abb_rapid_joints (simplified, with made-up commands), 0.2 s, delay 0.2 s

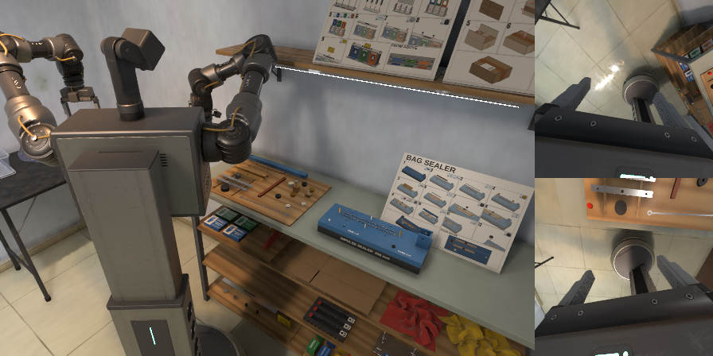R joints 120 18 -112 127 -63 16 -142, 407 -125 250, -1 0 -100, -34 -94 0, 110. L joints 136 37 -135 93 -75 34 136, 534 381 358, 0 0 -100, 0 -100 0, 110. Torso joints 805. Base. Camera -819 -331 864, 86 -2 -52, -3 -100 -1
T_ROB_R: MoveAbsJ [120.0,17.6,-111.9,127.1,-63.2,16.0,-142.2], v10, fine, tool0;
T_ROB_R: g_MoveTo 110.0;
T_ROB_L: MoveAbsJ [136.1,37.1,-134.9,93.1,-75.1,34.3,136.1], v10, fine, tool0;
T_ROB_L: g_MoveTo 110.0;
Set_torso [805.4];
Set_base [0.0,0.0,0.0];

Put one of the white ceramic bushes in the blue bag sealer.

T_ROB_R: MoveAbsJ [110.7,23.4,-119.6,118.5,-62.7,6.9,-144.4], v300, fine, tool0;
T_ROB_R: g_MoveTo 70.0;
T_ROB_L: MoveAbsJ [136.1,37.2,-134.9,93.2,-75.1,34.3,136.1], v10, fine, tool0;
